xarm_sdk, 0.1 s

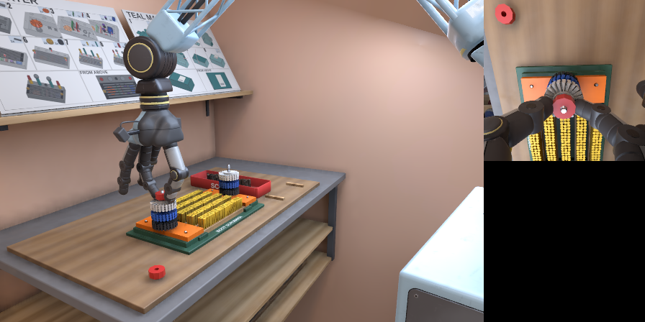R 711 131 128, 0 0 -100, 100 9 0, 22, tips 0 -24 175, 30 96 176, 0 21 178, -30 105 172. Camera 67 575 376, 66 -72 -24, -74 -67 -2
arm.set_servo_cartesian([710.8, 131.3, 128.2, -179.8, 0.1, 95.4])
arm.set_gripper_position(122)
arm.move_thumb(0.0, -24.4, 175.4)
arm.move_index(30.3, 95.5, 175.7)
arm.move_middle(0.0, 20.7, 177.8)
arm.move_ring(-30.3, 104.8, 172.3)

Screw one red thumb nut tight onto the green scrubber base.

arm.set_servo_cartesian([710.2, 131.5, 128.9, -179.8, 0.1, 95.5])
arm.set_gripper_position(38)
arm.move_thumb(0.0, -15.9, 172.9)
arm.move_index(30.3, 95.6, 176.2)
arm.move_middle(0.0, 7.2, 172.8)
arm.move_ring(-30.3, 106.4, 171.3)
